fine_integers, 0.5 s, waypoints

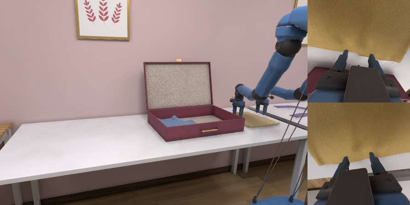R 574 -196 55, -3 0 -100, 100 0 -3, 64. L 573 52 54, -2 0 -100, -100 -1 2, 64. Base. Camera -765 1233 566, 92 -30 -25, -31 -95 2
57446,-19614,5481,-22065,-22099,308,6381,57304,5185,5386,22205,-22027,-286,6373,0,0,0

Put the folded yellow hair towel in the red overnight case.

57901,-19227,1972,-21957,-21988,596,6381,57657,5007,1909,22060,-21880,-546,6373,0,-20,0
